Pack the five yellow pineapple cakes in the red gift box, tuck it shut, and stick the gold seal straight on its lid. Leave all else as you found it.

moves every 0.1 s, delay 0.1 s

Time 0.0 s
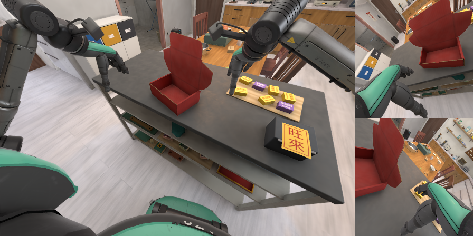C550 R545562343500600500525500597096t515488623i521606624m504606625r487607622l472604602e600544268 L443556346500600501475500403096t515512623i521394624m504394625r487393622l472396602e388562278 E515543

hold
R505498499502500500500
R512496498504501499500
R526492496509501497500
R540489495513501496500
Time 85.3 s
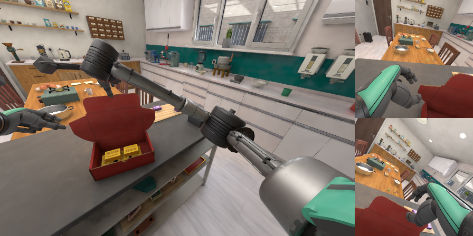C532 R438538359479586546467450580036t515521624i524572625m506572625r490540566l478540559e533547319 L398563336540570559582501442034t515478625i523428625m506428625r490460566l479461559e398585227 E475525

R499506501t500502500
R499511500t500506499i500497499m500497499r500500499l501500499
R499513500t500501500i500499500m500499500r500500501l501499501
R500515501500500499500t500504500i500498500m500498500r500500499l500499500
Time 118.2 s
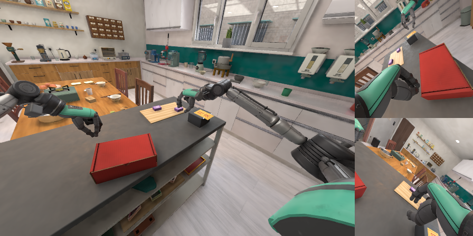C532 R510567386473593526433463564027t515526624i524567626m507568625r490540566l478539560e597557302 L418581345510599499425507434000t515459624i523450625m506450625r490459561l479460555e397553251 E475525

R541501526506496510500e496525492
R547507525507498510500e497525490
R551511522508500510500e497524489
R554515518508502509500e498522488
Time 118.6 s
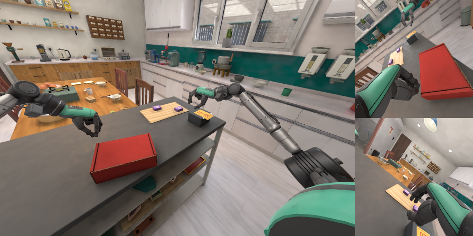C532 R526567397459586531435449557027t515526624i524567626m507568625r490540566l478539560e595567299 L418581345510599499425507434000t515459624i523450625m506450625r490459561l479460555e397553251 E475525

R554518514508503508500e499520487
R552520511507505507500
R547520507506505506500
R541518504506505505500
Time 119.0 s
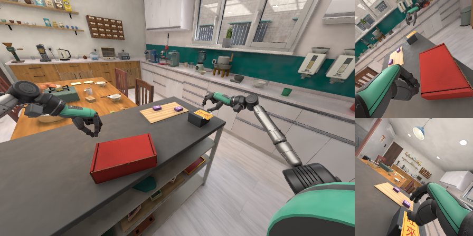C532 R548573404451577541445436553027t515526624i524567626m507568625r490540566l478539560e594576294 L418581345510599499425507434000t515459624i523450625m506450625r490459561l479460555e397553251 E475525

R533514502505505503500
R523510501503504502500
R513505500
hold
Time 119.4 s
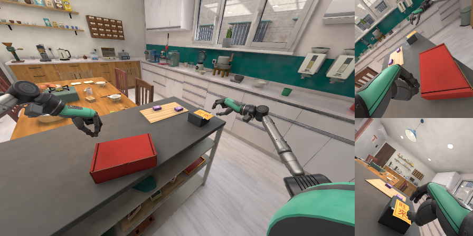C532 R562579406450571550452429552027t515526624i524567626m507568625r490540566l478539560e593580290 L418581345510599499425507434000t515459624i523450625m506450625r490459561l479460555e397553251 E475525

hold
hold
R500507501502501502500
R501514502505501505500
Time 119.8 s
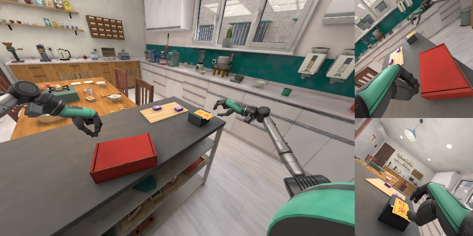C532 R563580406450571550452429552027t515526624i524567626m507568625r490540566l478539560e594581290 L418581345510599499425507434000t515459624i523450625m506450625r490459561l479460555e397553251 E475525

R501523503508501508500
R501525505510501509500
R500527505510501509500
R498523506508501508500
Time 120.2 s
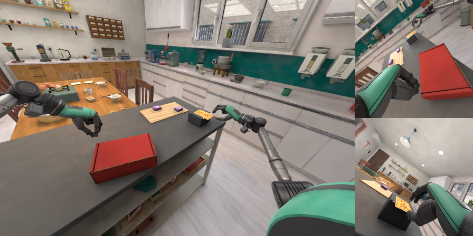C532 R563589408444558558462419544027t515526624i524567626m507568625r490540566l478539560e587587290 L418581345510600499425507434000t515459624i523450625m506450625r490459561l479460555e397553251 E475525

R495516507505501505500
R493509508503500503500
R492505509
R491503509
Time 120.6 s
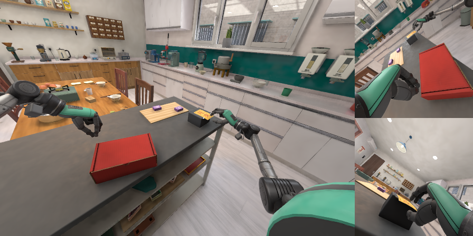C532 R562594410440550562468414539027t515526624i524567626m507568625r490540566l478539560e579589293 L418581345510600499425507434000t515459624i523450625m506450625r490459561l479460555e397553251 E475525

R492502508
R494501506
R497501504
hold
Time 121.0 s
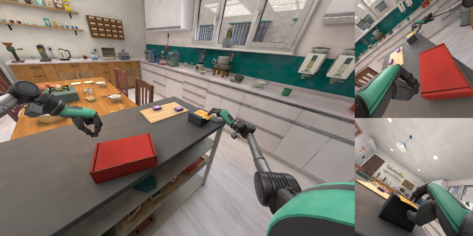C532 R558596414440550562468413538027t515526624i524567626m507568625r490540566l478539560e577587297 L418581345510600499425507434000t515459624i523450625m506450625r490459561l479460555e397553251 E475525

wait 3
Rt500502500i500496499m500498500
Rt500504500i500494499m500496500
Ri500494500
Rt500503500m500496500
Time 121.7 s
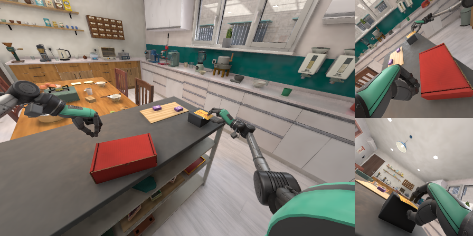C532 R558596414440550562468414539023t515528624i524564625m506566625r490540566l478539560e576587297 L418581345510599499425507434000t515459624i523450625m506450625r490459561l479460555e397553251 E475525

Rt500503500i500496500m500496500
Ri500495500m500496501
Rt500503500i500495500m500495500
Rt500503500i500495500m500495500
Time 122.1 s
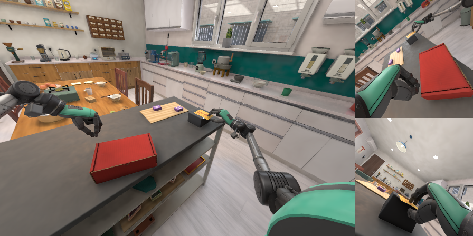C532 R558596414440550562468414539014t515531624i524559625m506561625r490540566l478539560e576587297 L418581345510599499425507434000t515459624i523450625m506450625r490459561l479460555e397553251 E475525

Rt500503501i500494500m500494500
Rt500503501i500494500m500495500
Rt500505500i500500499m500499500
Rt500506498i499497498m500497498r500500499
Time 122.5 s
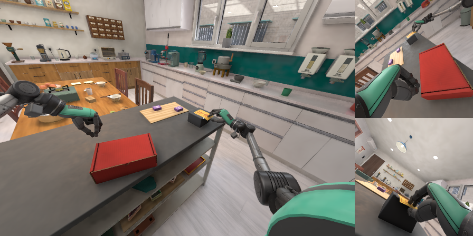C532 R558595414440550562468413538006t515533625i524554626m507555626r490540566l478539560e576587297 L418581345510599499425507434000t515459624i523450625m506450625r490459561l479460555e397553251 E475525

Rt501513495i498493497m499494497r500500497l501500498
Rt502518492i497488495m499490494
Ri497487495m499489494r500500497l501500497
R500500500t502514495i497486495m499489495r500500497 L500500500
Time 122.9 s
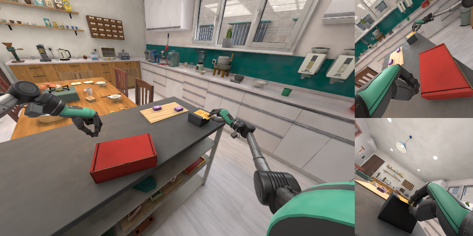C532 R558595414440550563468413538000t515540623i524553626m506554625r490540564l479539558e576587298 L418581345510599499425507434000t515459624i523450625m506450625r490459561l479460555e397553251 E475525

R499497500t502513495r500500497l501500497
R499492501r500500497
R498487501i495489495r500500497l500500498
R497481502500500499500r500501497l500500498
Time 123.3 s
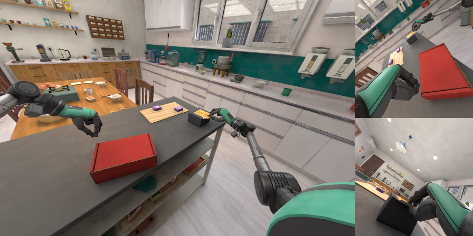C532 R558593414440550562468413539000t515540623i525550625m506552625r490540561l479539555e576586297 L418581345510599499425507434000t515459624i523450625m506450625r490459561l479460555e397553251 E475525

R497476502499500498500i496490495l500500498e509496499
R497471503497500497500e512492500
R498466502496500497500t503515494i498489495r500501498l500501498e514489501
R500458501496501496500t503517494i498490496
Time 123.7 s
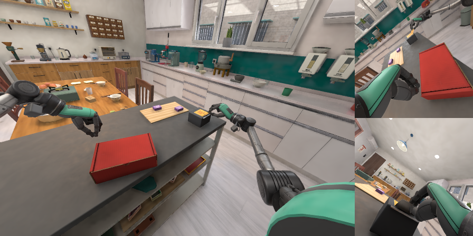C532 R556587415441554561465416541000t515539623i522549625m506551624r490541558l479539553e579585297 L418581345510599499425507434000t515459624i523450625m506450625r490459561l479460555e397553250 E475525

R500459500496501495500t502518493
R498461501496500495500r499501499l500501499
R493467501496500496500
R485475495496501497500
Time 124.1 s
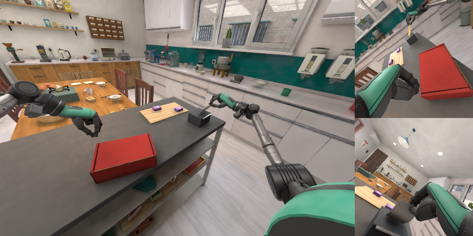C532 R555571417445561558460420546000t515540623i522550625m506550624r490541556l478541551e584579300 L418581346510600500425507434000t515458624i523450625m506450625r490459561l479460555e397553252 E475525

R476483487497503498500
R468491479498504498500
R462496474499504499500
R459500473500504500500e516505481
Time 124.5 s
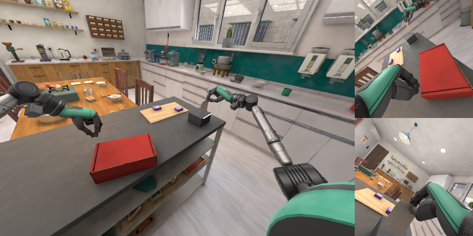C532 R547564412450565557459424551000t515540623i522550625m506550624r490542556l478541551e590578296 L418581345510599499425507434000t515458624i523450625m506450625r490459561l479460555e397553251 E475525

R458501473500504500500e515502484
R458501473499503500500e508503489
R458500473499503500500e497511492
R459500473499504500500e485520494
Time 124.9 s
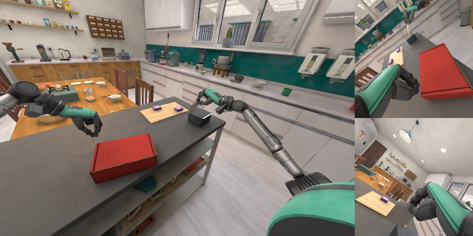C532 R530564401453566559461425553000t515540623i522550625m506550624r490542556l478541551e595580289 L418581345510599499425507434000t515458624i523450625m506450625r490459561l479460555e397553251 E475525

R459501473499504500500e476527494
R459500473499504500500
R459500473499504499500
R460500473499505499500
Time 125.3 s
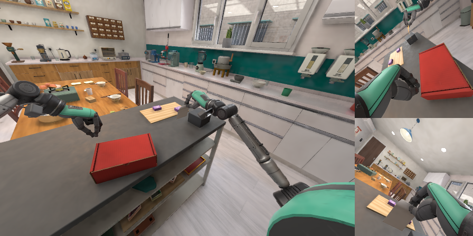C532 R513564390456567560464426556000t515540623i522549625m506550624r490542556l478541551e587590287 L418581345510600499425507434000t515458624i523450625m506450625r490459561l479460555e397553251 E475525

R460500473499504499500
R459500473499504499500
R459500473499504499500
R459500473500504500500
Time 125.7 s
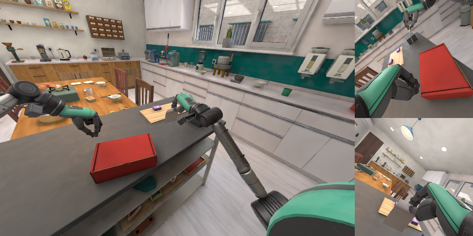C532 R497565379461568562467427559000t515540623i522549625m506550624r490542556l478541551e572599285 L418581345510600499425507434000t515458624i523450625m506450625r490459561l479460555e397553251 E475525

R459501473500504499500
R459501473499505499500
R459500473499505499500e465506495
R459500473499504500500e474501501
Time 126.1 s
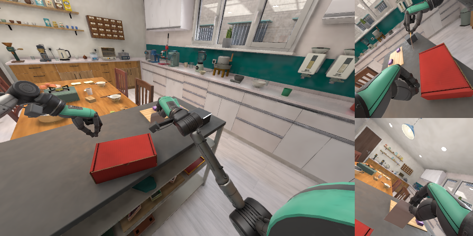C532 R480565368465569563470428562000t515540623i522549625m506550624r490542556l478541551e556604282 L418581345510600499425507434000t515458624i523450625m506450625r490459561l479460555e397553251 E475525

R459500473500504499500e483495510
R459500473500504499500e487489518
R459500473499504499500e487485523
R460500473499504500500e484482525
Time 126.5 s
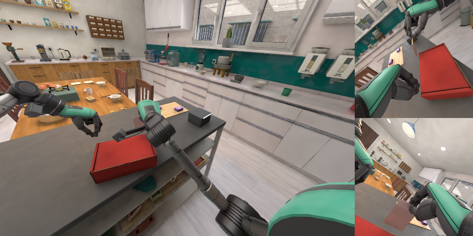C532 R463565357469570565473428564000t515540623i522549625m506550624r490542556l478541551e547602285 L418581345510600499425507434000t515458624i523450625m506450625r490459561l479460555e397553251 E475525

R462500475499504500500t503517493i498489495r500501500l500501500e481480525
R470500480e483482521
R479500487499502500500e487486515
R490500493e494492508
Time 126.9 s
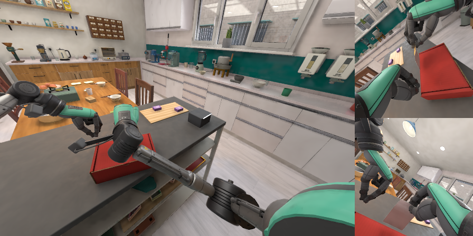C532 R448565347473570566477429566000t515539623i522549625m506550624r490543556l478542551e540595294 L418581345510599499425507434000t515458624i523450625m506450625r490459561l479460555e397553251 E475525

R497499497500500500500
hold
hold
hold
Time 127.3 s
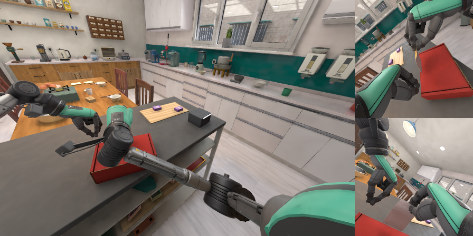C532 R445565345474570566477429567000t515539623i522549625m506550624r490543556l478542551e538593296 L418581345510600499425507434000t515458624i523450625m506450625r490459561l479460555e397553251 E475525

hold
R501503499
R501507498
R502513495
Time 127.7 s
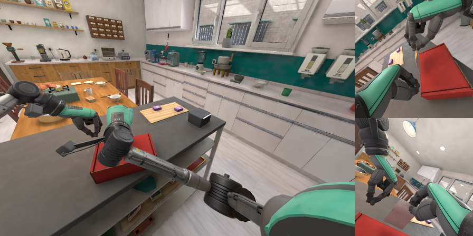C532 R446566345474571566477429567000t515539623i522549625m506550624r490543556l478542551e539593296 L418581345510599499425507434000t515458624i523450625m506450625r490459561l479460555e397553251 E475525

R503517493
R505518490
R505517487
R506515485
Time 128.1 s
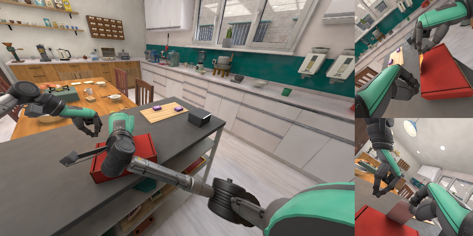C532 R447572343474571566477429567000t515539623i522549625m506550624r490543556l478542551e542596294 L418581345510599499425507434000t515458624i523450625m506450625r490459561l479460555e397553251 E475525

R507515484
R507516484
R506516485e511505494
R505516487 L503501500
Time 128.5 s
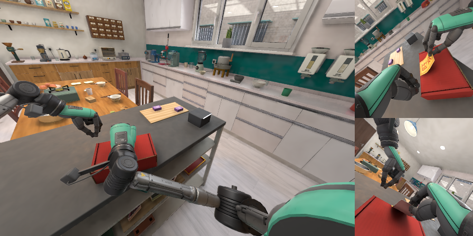C532 R449578337473571566477429567000t515539623i522549625m506550624r490543556l478542551e546599290 L418581345510599499425507434000t515458624i523450625m506450625r490459561l479460555e397553251 E475525

R505515488 L507502499
R504515490 L513505499
R503513492 L516506499
R502510494 L515506499
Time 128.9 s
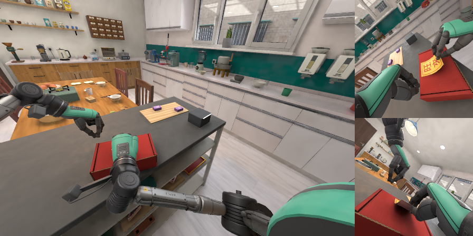C532 R451585332474571566477429567000t515539623i522549625m506550624r490543556l478542551e550601287 L421582345510600499425507434000t515458624i523450625m506450625r490459561l479460555e397554251 E475525

R502506496 L511504499
hold
hold
hold
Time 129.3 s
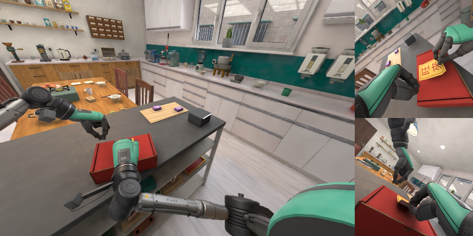C532 R452588330474571566477429567000t515539623i522549625m506550624r490543556l478542551e551602285 L426584345510600499425507434000t515458624i523450625m506450625r490459561l479460555e397556251 E475525

R500500500 L507502501
L514505503
L523508504
R500500500500499500500 L526510504
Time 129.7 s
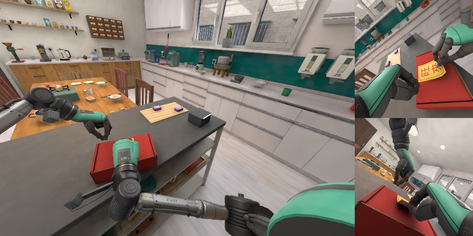C532 R452588330474571566477429567000t515539623i522549625m506550624r490543556l478542551e551602286 L428585345510600499425507434000t515458624i523450625m506450625r490459561l479460555e398557251 E475525

R500500501 L529511504
L528511505e507503506
L523510504
L517510503
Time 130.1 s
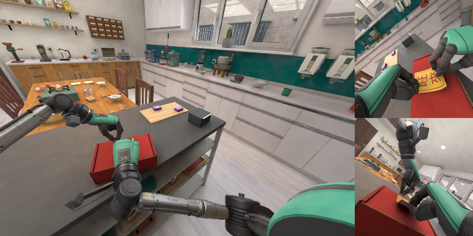C532 R452588330473571565476429567000t515539623i522549625m506550624r490543556l478542551e552602286 L439589347510600499425507434000t515458624i523450625m506450625r490459561l479460555e401559253 E475525

L509511501
L503511500
L500510499
L500512500t501490496i499505498m500504498
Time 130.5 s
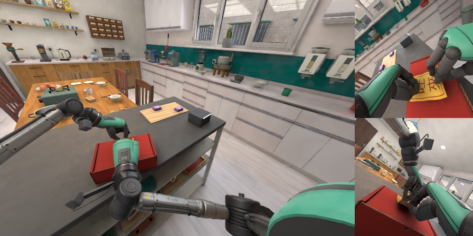C532 R452588331473571565476429567000t515539623i522549625m506550624r490543556l478542551e552602286 L444593348510599500425507434000t515458624i523450625m506450625r490459561l479460555e402560254 E475525

L500512500t502484494i498508497m500507497r500500498l500500498
Lt502483494m500508497r500499497
Ri498488495m500494497 Lt502484494m499507497l500499498
Lr500499497l500499498
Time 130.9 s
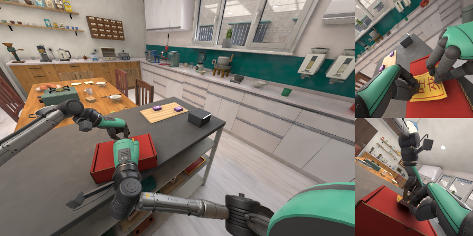C532 R452588331473571566476429567000t515539623i522549625m506550624r490543556l478542551e552602286 L443593349510600500425508434000t515457624i524450625m507451624r490459559l478460554e402560255 E475525

Rt503513496i498491496m500495498 Lt501486494i498507497m499505497
Rt500505499i499497499m499498499 Lt502485494i498508497m500506497r500499498
Rt499500500i499501500m499500500 Ll500499499
Rt500499500i499502500m500501500
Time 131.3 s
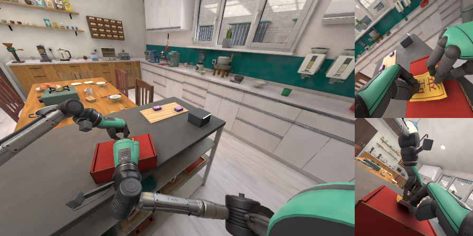C532 R452588331473571566477429567000t515539624i523549625m507550624r490543556l478542551e552602286 L443593349510600500425508434000t515456624i524450625m506451624r490458557l478459552e402560255 E475525

Rt500498500i499502500m500502500
Rt500498500i500503500m500503500
Rt500494500i500507500m500508500r500499501l500499501
Rt500492500i501509500m500508500r500497503l501498504
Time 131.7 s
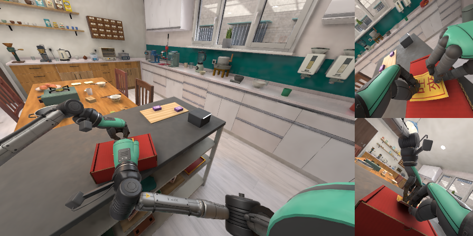C532 R452588331473571566476429567000t515537624i522552625m506553625r490543556l478542551e552602286 L443593349510600500425508434000t516456624i524450625m507451624r490457556l478458551e402560255 E475525

Rt501492500r500498506
Rt501494500m500503501l501498505
Rt501496500r500500503l500500503
R500500500497500499500r500500502l500500503
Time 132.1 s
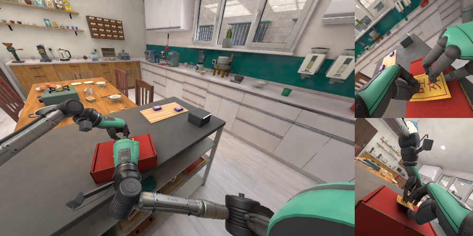C532 R452588331473571566476429567016t515530624i523560625m506560625r490540560l478540554e552602286 L443593349510600500425508434000t516456624i524450625m507452624r490457556l478458551e402560255 E475525

R500500500494500498500r500500502
R500499501490500496500r500500502
R499499501486500494500t500499501r500500502l501500501 L500510499
R499500501484500493500r500500502
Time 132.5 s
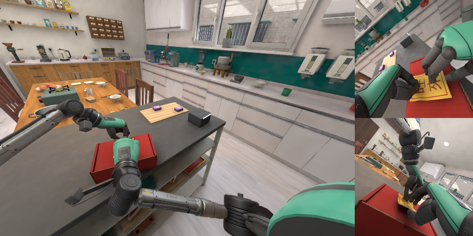C532 R452588331475576560475435571018t515528624i523561625m506561625r490540564l478540558e550602286 L443593349510600500425508434000t516456624i524450625m507452624r490457556l478458551e402560255 E475525

R500501501483500493500t500503500r500500502e481496505 L500509499
R501501499485500494500t500505500l500499501
R502501496488500495500t500505500
R503502492491500496500
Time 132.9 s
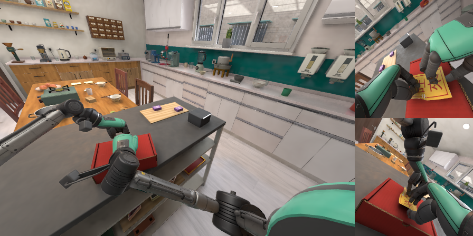C532 R452589330482588544470452583018t515528624i523561625m506561625r490540566l479540559e543601288 L444593349510600500425508434000t516456624i524450625m507452624r490457556l478458551e402560255 E475525

R504502491493500497500
R505501489497500499500
R505500489
R505500489503500501500
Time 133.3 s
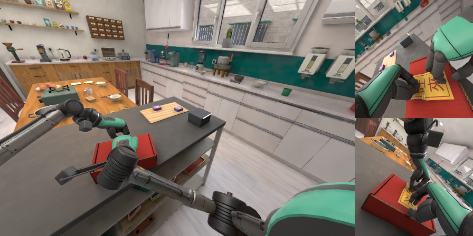C532 R454590325486593533467464587014t515532625i523561625m506561625r490540566l478539560e540601286 L444593349510600500425508434000t516456624i524450625m507452624r490457556l478458551e402560255 E475525

R505500490504500501500
R504500492503500501500
R502500495
hold
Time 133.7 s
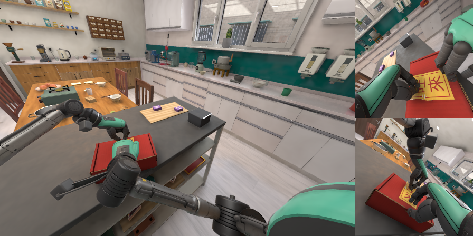C532 R456589321485592537468460586014t515532625i523561625m506561625r490540566l478539560e543602285 L444593349510600500425508434000t516456624i524450625m507452624r490457556l478458551e402560255 E475525

R500501500
hold
hold
hold
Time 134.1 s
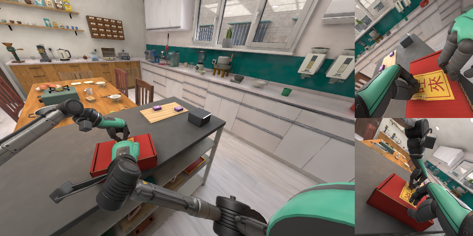C532 R456589320485591537468460586014t515532625i523561625m506561625r490540566l478539560e543603284 L444593349510600500425508434000t516456624i524450625m507452624r490457556l478458551e402560255 E475525

hold
hold
R499500502
hold
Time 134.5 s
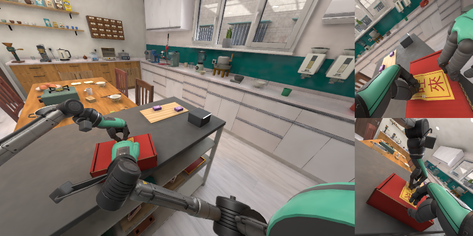C532 R456589320485591537468460586014t515532625i523561625m506561625r490540566l478539560e543603284 L444593349510600500425508434000t516456624i524450625m507452624r490457556l478458551e402560255 E475525

R500501502
hold
hold
R501501498503500501500
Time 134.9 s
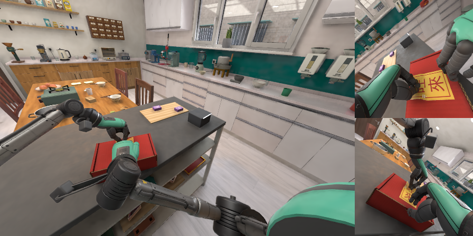C532 R456590321485592537468460586014t515532625i523561625m506561625r490540566l478539560e543602285 L444593349510600500425508434000t516456624i524450625m507452624r490457556l478458551e402560255 E475525

R502503495506501503500
R504505489511501504500
R506507486514500506500
R506511485515500506500e527502495
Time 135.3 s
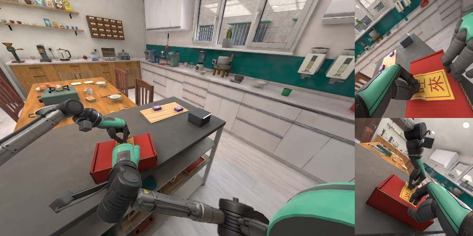C532 R457590319482588545471452582014t515532625i523561625m506561625r490540566l478539560e547604283 L444593349510599500425508434000t516456624i524450625m507452624r490457556l478458551e402560255 E475525

R504516489513500505500
R502522495508500503500
R500527501 L500508499
R498523506 L501507498
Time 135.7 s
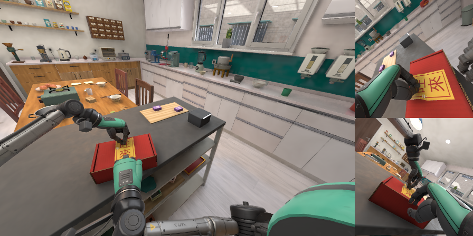C532 R458596314476577560474436572014t515532625i523561625m506561625r490540566l478539560e556604281 L443593349510600500425508434000t516456624i524450625m507452624r490457556l478458551e402560255 E475525

R497515509 L502506497
R497507508 L504505493
R498503507500500500500 L505505488
Rm500503501 L506505484
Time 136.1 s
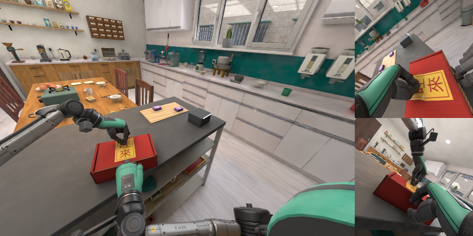C532 R457602316476576560475436572013t515532625i523561625m506559625r490540566l478539560e558605280 L444593347510600500425507434000t516456624i525450625m507452624r490457556l478458551e402561254 E475525

Rm500504501 L507505482t501488495i497506497m499505498
L507505480
Rm501505502 L507505480t501485494i497508496m499506497
R499502502m501505502 L507504480
